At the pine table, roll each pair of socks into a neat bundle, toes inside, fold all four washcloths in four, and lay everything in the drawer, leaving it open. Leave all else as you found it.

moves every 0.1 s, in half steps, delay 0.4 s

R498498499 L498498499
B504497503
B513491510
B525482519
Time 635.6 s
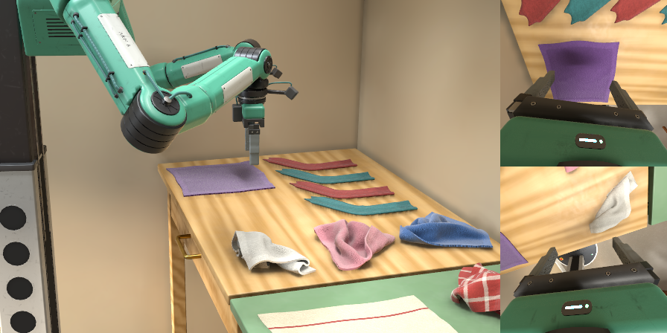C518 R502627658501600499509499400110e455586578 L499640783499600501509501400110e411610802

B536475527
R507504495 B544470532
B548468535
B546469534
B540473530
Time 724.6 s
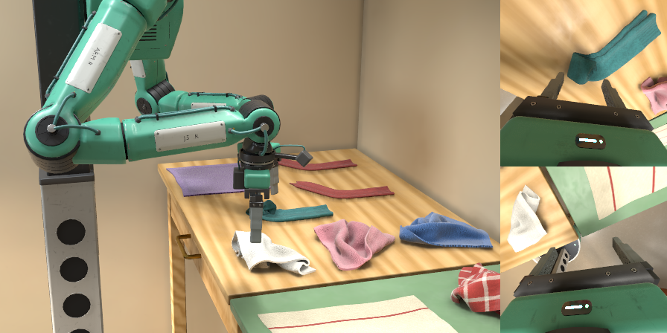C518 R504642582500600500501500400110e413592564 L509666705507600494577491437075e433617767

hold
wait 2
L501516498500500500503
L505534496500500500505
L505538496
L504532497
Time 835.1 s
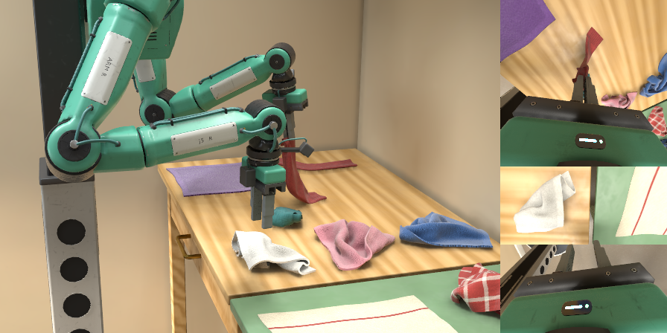C518 R508645599500600501543501410038e419598569 L525636721513599506590491456003e437619743

L464538499495500493500
L462538503495500493500e442502519
L463538505494500494500
L465540506492502494500
L466540509494502494500
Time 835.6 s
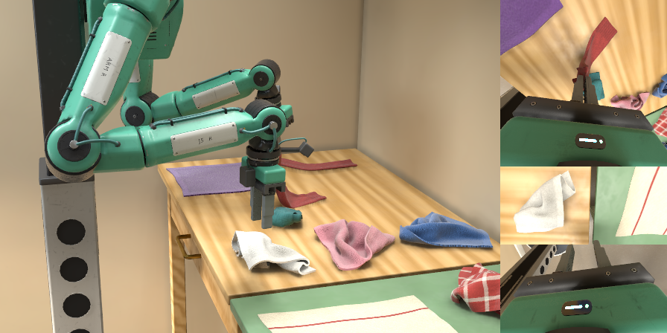C518 R508645599500600501543501410038e419599569 L517646719514599504589489456003e426620743

L463538510495500497500
L463536510
L462536512496500500500
L463536514496500503500
L463536514496500503500
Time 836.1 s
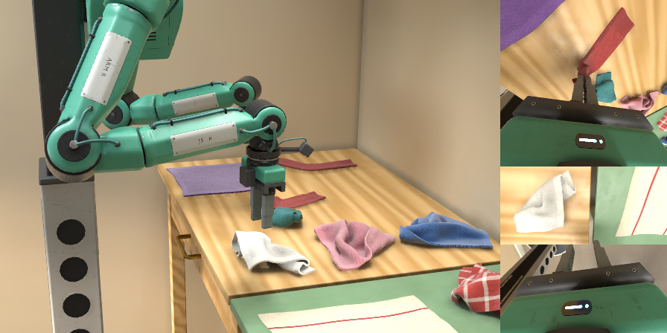C518 R508645599500600501543501410038e420599569 L507658721519598498588482457003e408620748

L463534514496500503500
L462534516497500505500
L462534516500500509500e479492518
L460534515504500514500
L462534516507500517500
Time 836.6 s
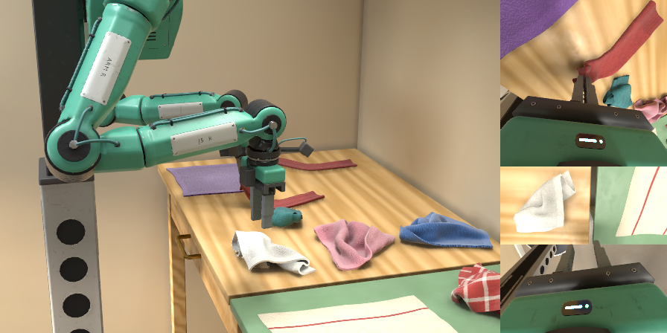C518 R508645599500600501543501410038e420599569 L498667724518598495588482457003e400618751

L463534514508500520500
L467530512507500517500
L481516506504500509500
L492504502
hold
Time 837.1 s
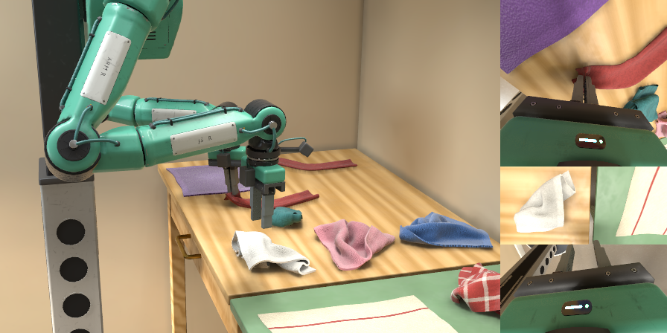C518 R508645599500600501543501410038e420598569 L487677728505600498590495457003e395617754

hold
L500504500500500500490
L500508500500500500510
L500506500500500500504
L497504501
L494502503500500500507
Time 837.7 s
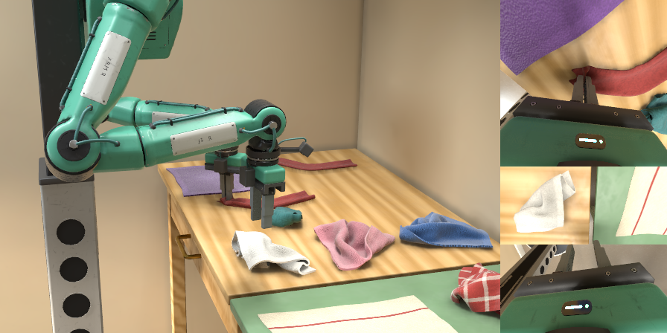C518 R508645599500600501543501410038e420598569 L485680729500600500590500457003e395617754

L491500504500500500516
L488498505
L488498505500500500508
L488500505
L488500505500500500508
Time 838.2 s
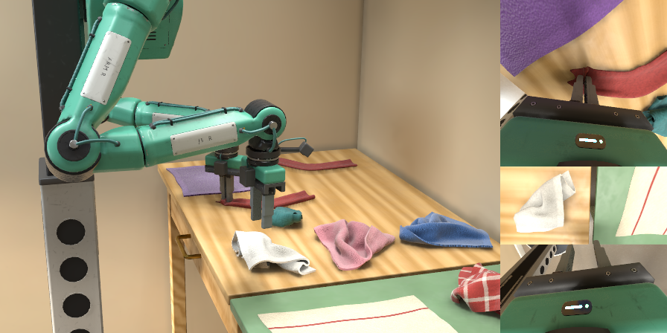C518 R508645599500600501543501410038e420598569 L485681729500600500590500457015e395617754

L491498504
L494496503
L496482503
L497464501
L499444502
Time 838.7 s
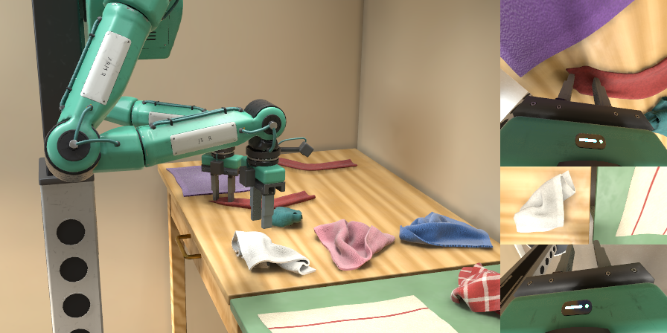C518 R508645599500600501543501410038e420598569 L482681730500600501590500457036e392616754

L499438502e501500507
L497458501
hold
hold
hold
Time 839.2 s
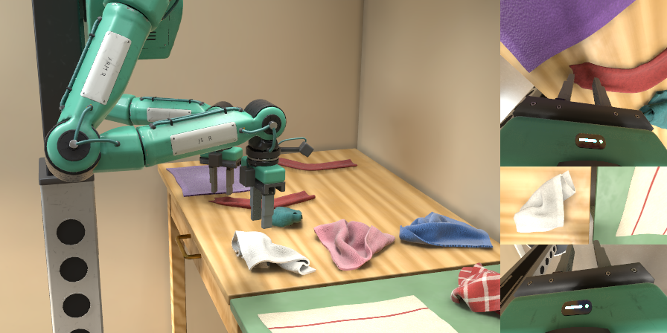C518 R508645599500600501543501410038e420598569 L482672730500600500590500457036e392615755

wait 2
L518494534501502498500
L538490565501506498500
L544488580504508497500
L541490581504508497500
L538490577504508497500
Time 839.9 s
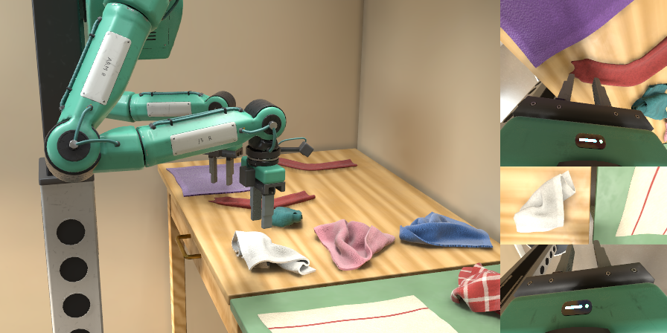C518 R508645599500600501543501410038e420598569 L482669731500600500590500456036e393616757

L539492575504506497500
L538492574504506497500
L535494575504508497500
L535494575504508497500e527488548
L533496574504506497500e527488546
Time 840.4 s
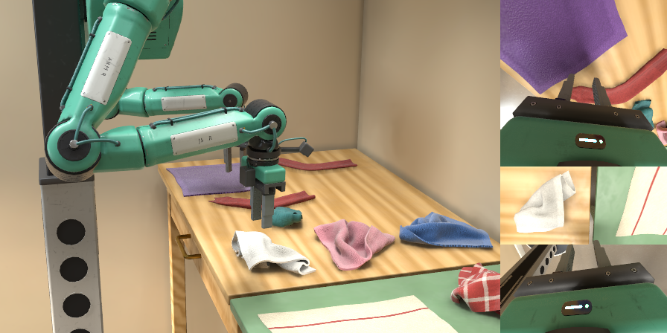C518 R508645599500600501543501410038e420598569 L493666752502600503587500450036e401615769

L533496574504506497500
L531496573504508497500
L530498571504508497500
L528498571504506497500
L528498571504506497500
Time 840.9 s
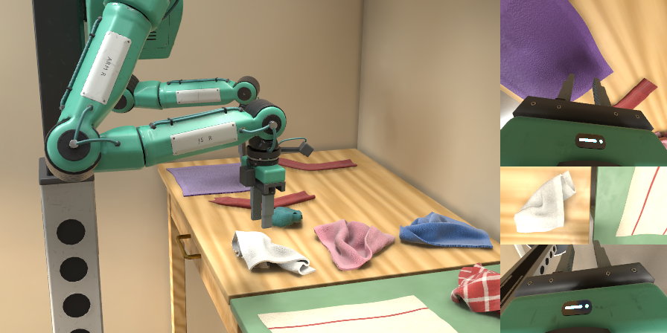C518 R508645599500600501543501410038e420599569 L503665772505600506584500445036e409613781

L528498571504506497500
L528498571504508497500
L526500570504508497500
L526506575
L526514579501502498500
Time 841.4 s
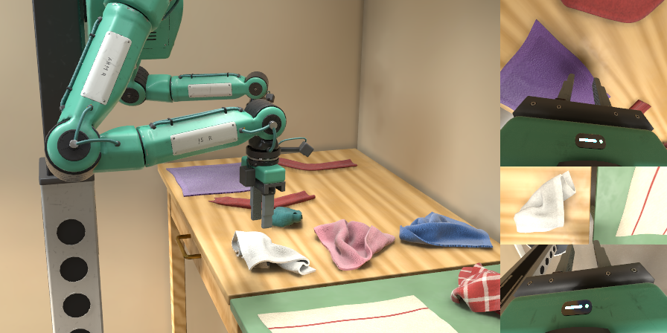C518 R508645599500600501543501410038e419598569 L511664792507599509580500440036e415609790

L526528584
L525542581501500498500
L520544569
L513540552
L507532529
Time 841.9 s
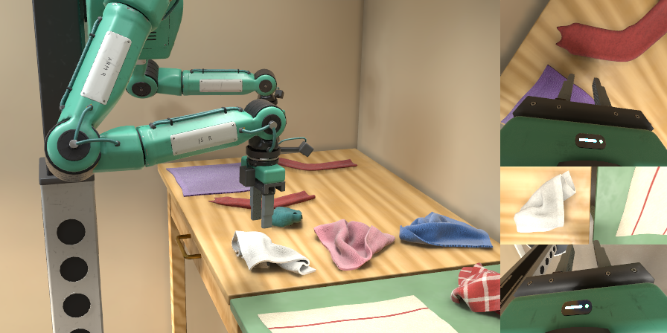C518 R508645599500600501543501410038e419598569 L519667813508599510577500436036e423605797

L502522510
L498516499
L499512497
L498510499
L498506499
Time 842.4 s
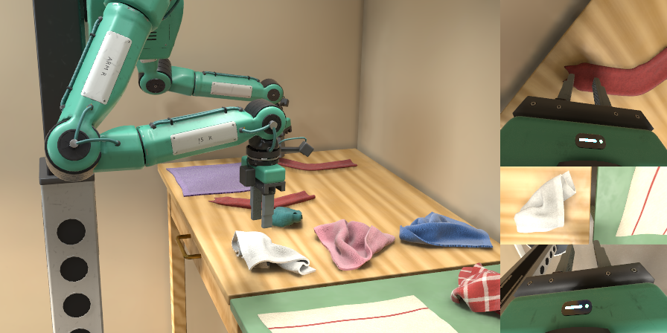C518 R508645599500600501543500410038e419598569 L523678827509599510577500436036e430604797

hold
L498500499
hold
hold
hold
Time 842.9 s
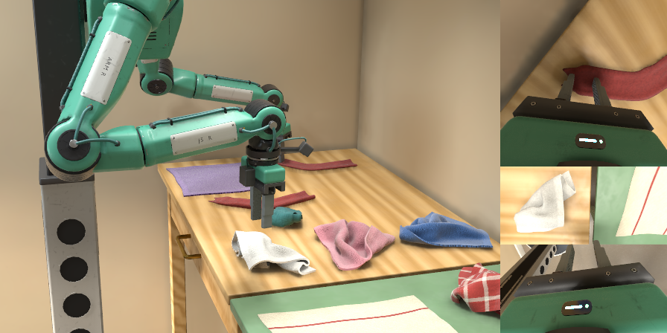C518 R508645599500600501543501410038e419598569 L523681827509599510577500436036e430604797

hold
L500502500
hold
L498504499500500500493
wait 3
L498502499500500500494
hold
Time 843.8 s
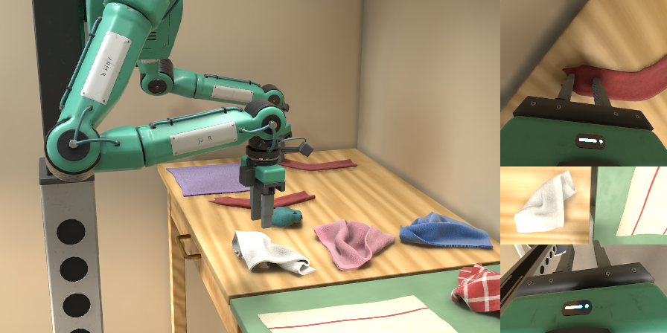C518 R508645599500600501543501410038e419598569 L523681827509599510577500436035e431604797

L497504501
hold
L497504501500500500493
hold
hold
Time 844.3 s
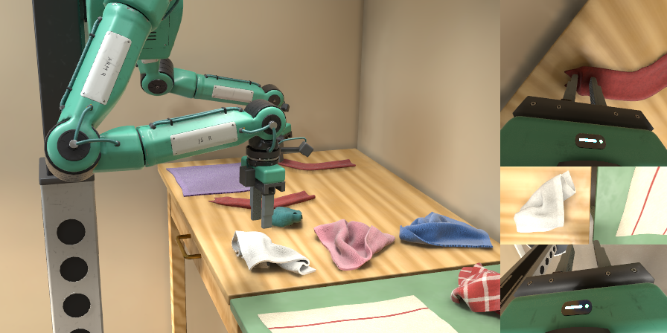C518 R508645599500600501543501410038e419598569 L523681827509599510577500436024e431604797

hold
L496504498500500500494
hold
hold
hold
L496504500500500500496
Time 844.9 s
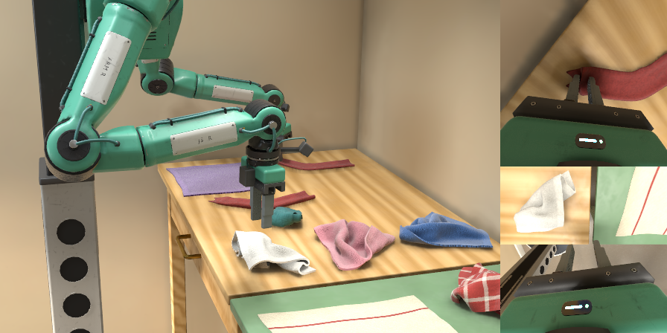C518 R508645599500600501543501410038e419598569 L523681827509599510577500436011e431604797

hold
L497504501500500500503
hold
L496504500500498500497
hold
L497504501500500500500
hold
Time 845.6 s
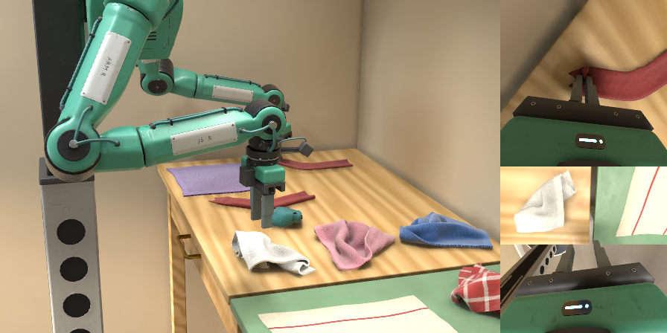C518 R508645599500600501543501410038e419598569 L523681827509599510577500436006e431604797

L496504498500500500497
hold
hold
L497504501500500500504
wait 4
L501476494500498500500
L504448488500496500500
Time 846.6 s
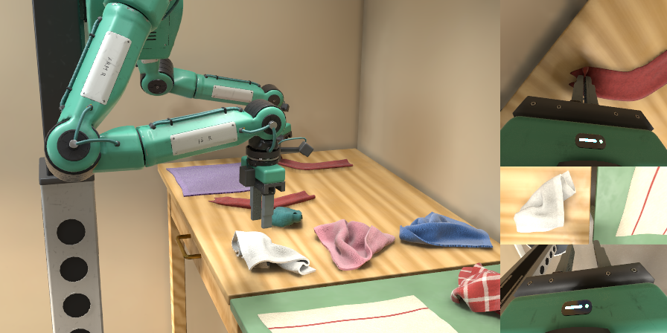C518 R508645599500600501543501410038e419598569 L523681827509599510577500436003e431604797

L508434486500494500500
L510434481498494499500
L517436480498492499500
L522438480496492498500
L528440477496492498500
L531442476496490498500
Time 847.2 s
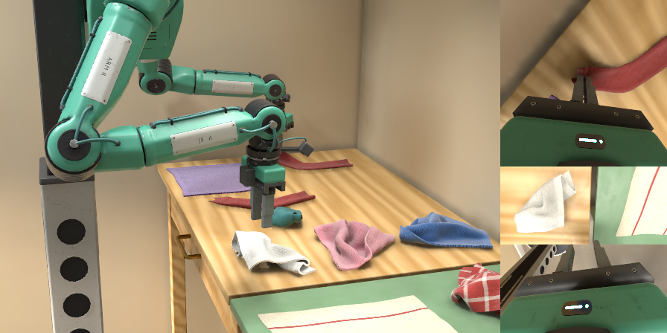C518 R508645599500600501543500410038e419598569 L524671825509599511579499439003e429604798

L534442475497490496500
L535444476497492496500
L536446474498492499500
L537446472498490499500
L541444474497486496500
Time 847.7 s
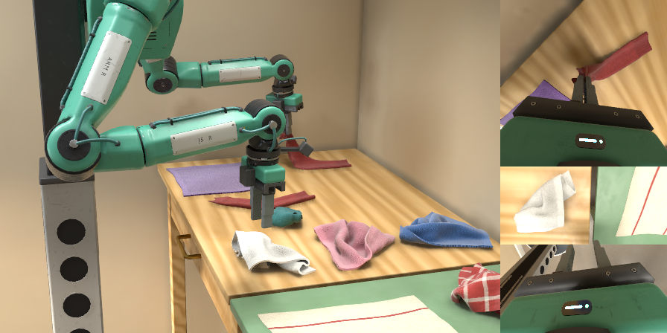C518 R508645599500600501543500410038e419598569 L533653818510599509584496446003e435603797

L544444476498482495500
L546444477500482496500
L548444473499482497500
L545448472499482497500
L539456469500482496500
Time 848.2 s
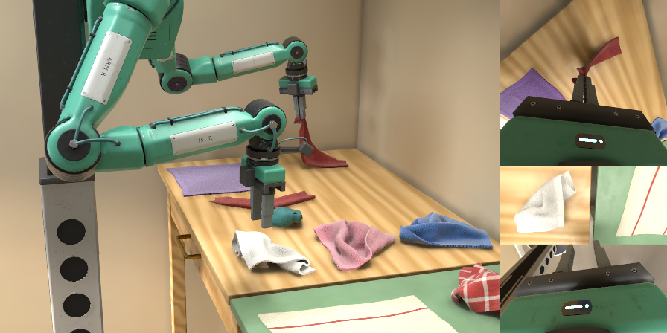C518 R508645599500600501543501410038e419598569 L544639811512599508590493456003e447602794

L530468461498482495500
L520480454497482496500
L515488447499482497500
L513494441500482500500e522504467
L513496432500480500500e522506462
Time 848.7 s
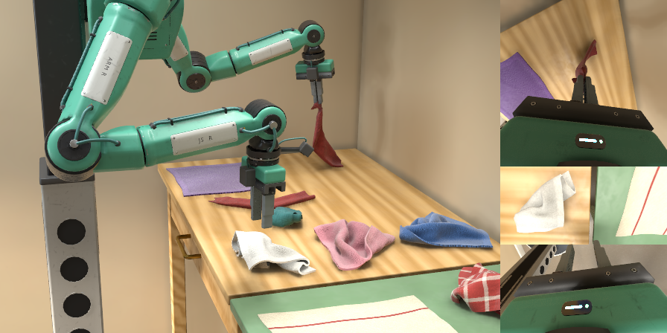C518 R508645599500600501543501410038e419598569 L556627803514599510595490472003e460601788

L513496428498480499500
L512494430498482499500
L510496430498484499500
L510498430498490499500
L504498432
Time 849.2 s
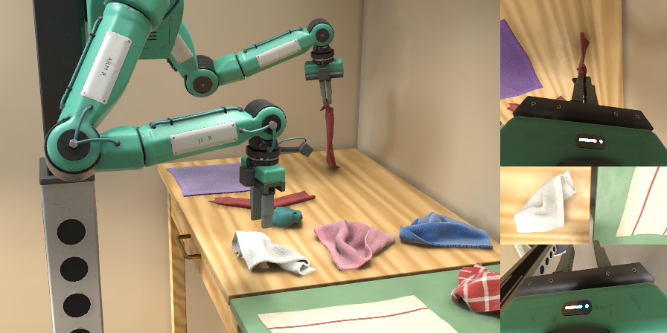C518 R508645599500600501543501410038e419598569 L561625786513599511599488489003e466603778

L497498433500504500500
L489500431500508500500
L484500433500510500500
L478500434500510500500
L475500437500512500500e489510483
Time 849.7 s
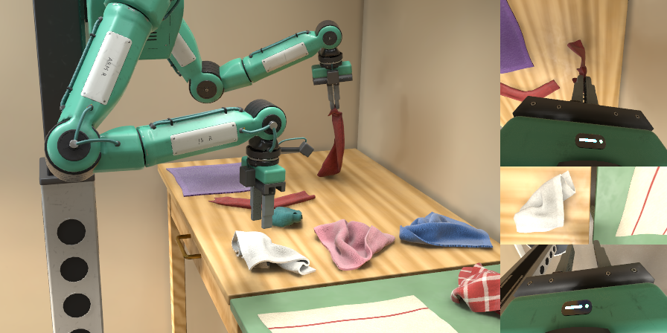C518 R508645599500600501543501410038e419598569 L563624769512599512599488496003e469604768

L471502439499514502500
L468502440499518502500
L464502440497520501500
L458504443497520501500
L454504446499520502500
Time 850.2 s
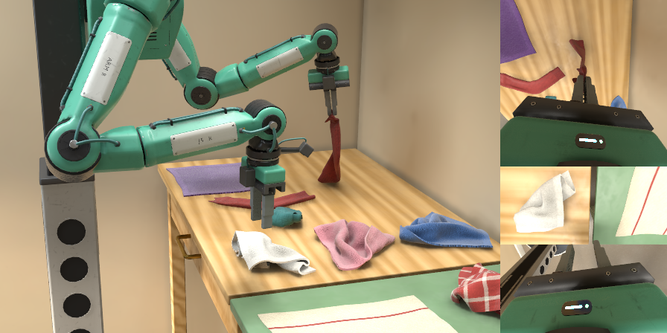C518 R508645599500600501543501410038e419598569 L558625750513599511598489485003e466608760

L451504451499516502500
L450506458499512502500
L445508462499508502500
L442510465497506501500e460514495
L438512467497504501500
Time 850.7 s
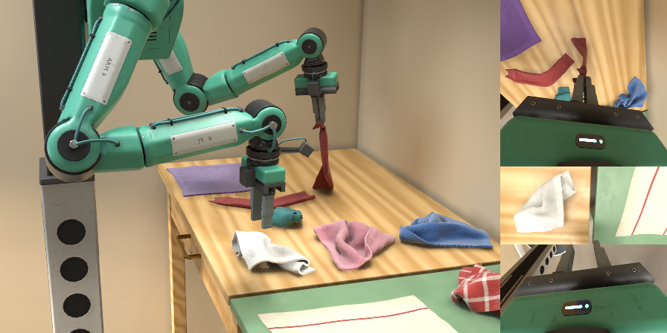C518 R508645599500600501543501410038e419598569 L548626735514599508594489469003e461611756

L441512475499502502500
L460508486499502502500
hold
hold
hold
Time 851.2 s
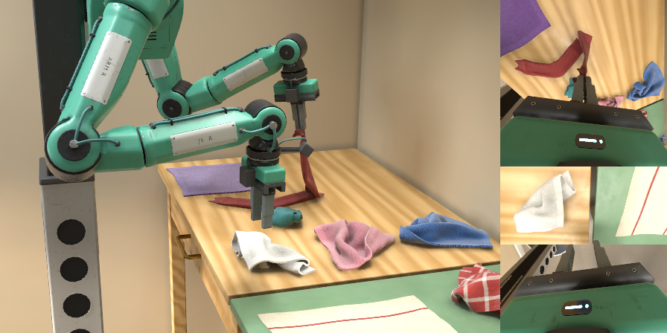C518 R508645599500600501543501410038e419598569 L532629724513599506592490463003e448616753

hold
hold
hold
hold
hold
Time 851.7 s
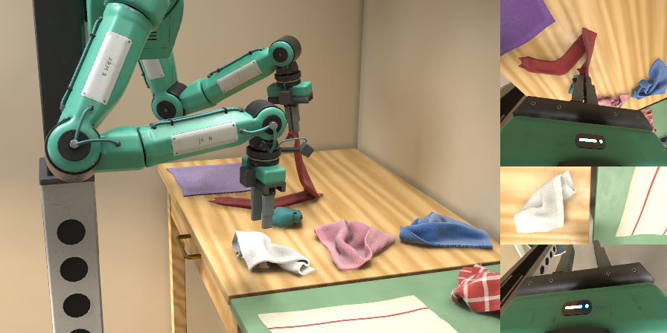C518 R508645599500600501543501410038e419598569 L531630724512599505592490463003e447616753

hold
L480510499500502500500
L461522497500504500500
L452530497500506500500
L454530496498506499500
L458532498498504499500
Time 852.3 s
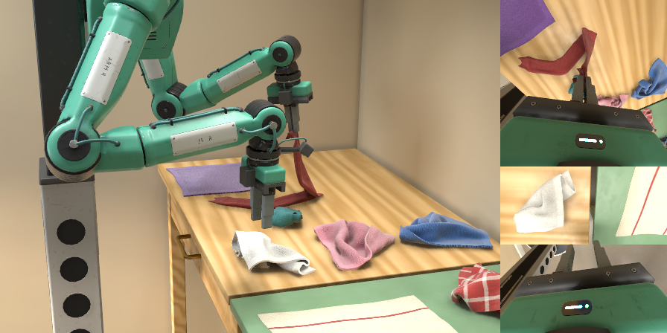C518 R508645599500600501543501410038e419598569 L531630724513599505592490463003e445617753

L460532499498504499500
L462534498499502497500e454504519
L464536499497500496500
L466538500494500494500
L467540503494500494500
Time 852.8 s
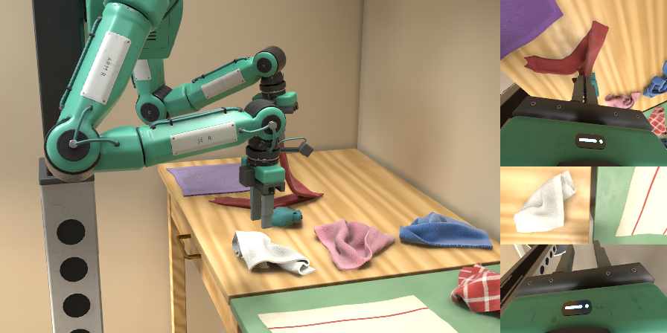C518 R508645599500600501543501410038e419598569 L519639722513599504591490459003e432619756

L467542503495500493500
L469542504497498494500
L467540503496498495500
L469538504495500497500
L468538505496500500500
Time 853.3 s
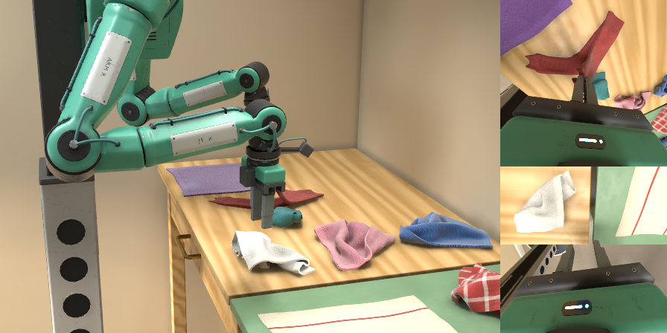C518 R508645599500600501543501410038e419598569 L510649722517599500590484459003e417619759

L466538509496498503500
L465538511495498504500
L467538512e472492519
L466536513498500504500
L463534514499500506500
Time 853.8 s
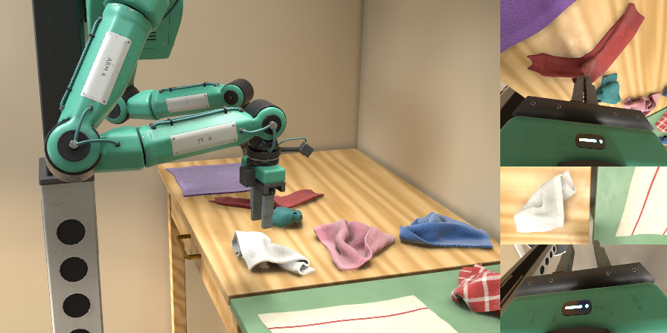C518 R508645599500600501543501410038e420599569 L503659723520598497590481460003e408618761

L463534514501500512500
L463534514507500517500
L461530513508500520500
L464528513508500520500
L476516510505500512500
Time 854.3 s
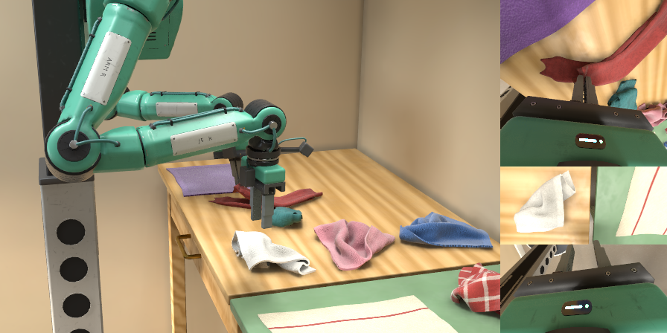C518 R508645599500600501543501410038e420599569 L493671726514599495591485462003e399616765

L491504504
hold
hold
hold
hold
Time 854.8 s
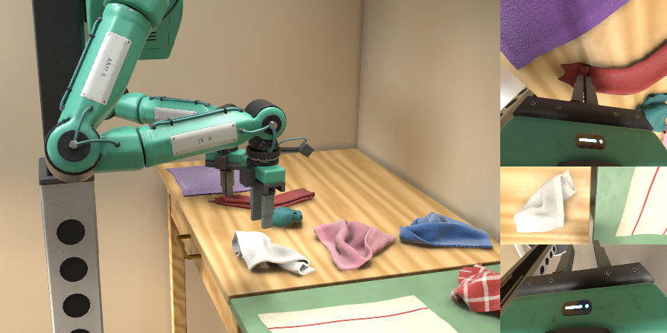C518 R508645599500600501543501410038e420599569 L485677729501600500592500461003e399616765

L500500500
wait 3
L498504499
L498510499
L497512496
L497512496
L498508499
hold
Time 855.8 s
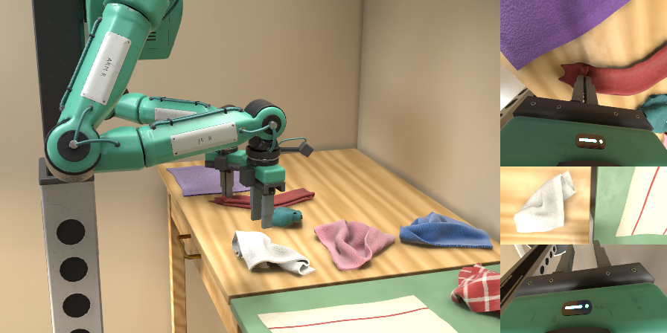C518 R508645599500600501543501410038e420599569 L485678729500600500592500461003e399616764

hold
L497500501499500502510
L497500501499500502504
L500500500500500500500
L497500501501500498506
L495500502500500500513
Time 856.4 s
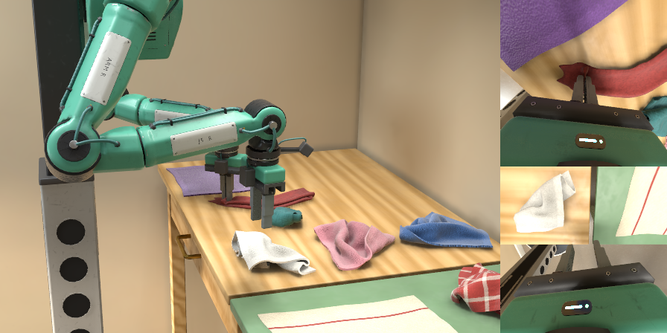C518 R508645599500600501543501410038e420599569 L485680728501600500592500461003e399616764

L491502504
L491502504500500500508
L488502505
L488502505500500500507
L488502505
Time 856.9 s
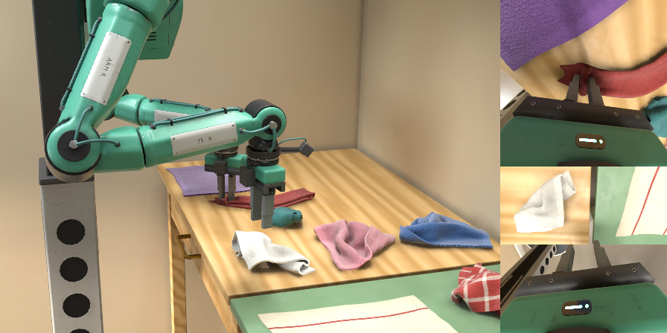C518 R508645599500600501543501410038e420599569 L485680728500600500592500461018e399616764

L491502504500500500507
L491502504
L494500503
hold
L496502503
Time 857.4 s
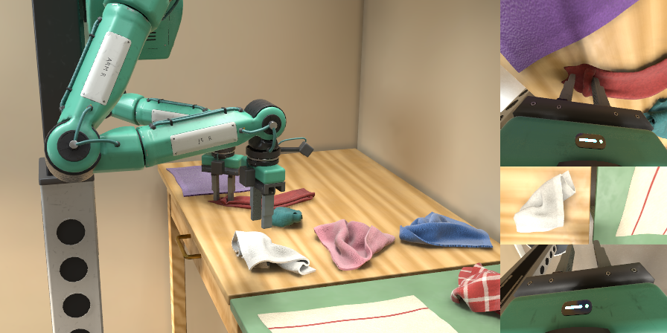C518 R508645599500600501543501410038e420599569 L482681729500600500592500461040e396615765

hold
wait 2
L499486502
L499468502
L497458501
L497456501500500500504
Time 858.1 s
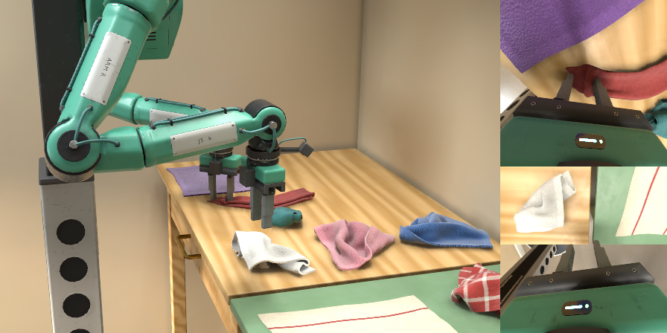C518 R508645599500600501543501410038e420599569 L481681730500600500592500461040e396615765

L504454502
L509450505500502500508
L518448509500504500500
L528446515500504500506e534504513
L540442519500504500500e545506513
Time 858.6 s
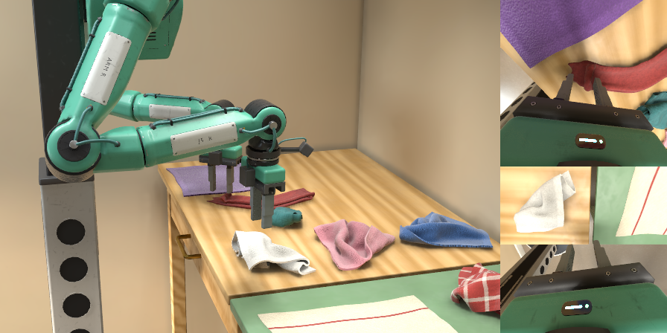C518 R508645599500600501543501410038e420599569 L481673730500600500592500461041e395615765

L542442520e549506510
L525464513
L507486504
hold
L497500501
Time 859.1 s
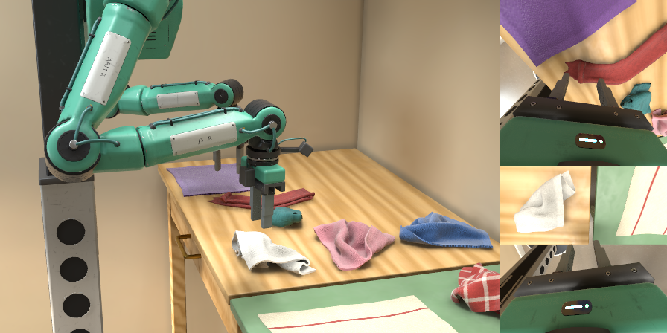C518 R508645599500600501543501410038e420599569 L487659733500600500591500459055e402616768

hold
hold
hold
L496500503
hold
